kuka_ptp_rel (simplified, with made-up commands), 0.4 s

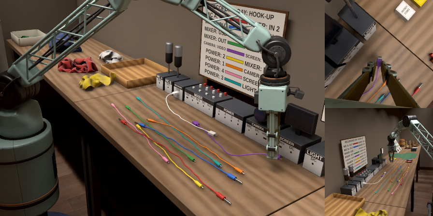R joints 35 47 73 -2 54 11, 825 -561 83, 7 -8 -99, -71 -71 1, 19. Torso joints 21. Base. Camera 106 -1404 686, 33 86 -40, 94 -35 1

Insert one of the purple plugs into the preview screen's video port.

PTP_REL {A1 -0.95, A2 -0.28, A3 1.03, A4 2.27, A5 -0.86, A6 -17.16}
GRIP(9.3)
